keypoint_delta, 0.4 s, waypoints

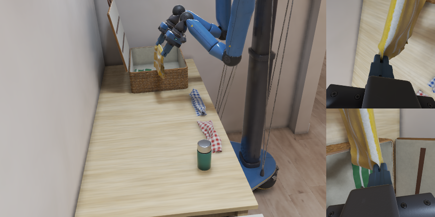R -64 612 1778, -58 80 -11, -79 -60 -16, 3. L -32 612 1602, -59 80 -11, 79 60 16, 4. Base. Camera 926, -3 52 86, 100 6 0

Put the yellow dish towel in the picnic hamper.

R507491595483489511491493516 L489490592484490511492493516 B500500500
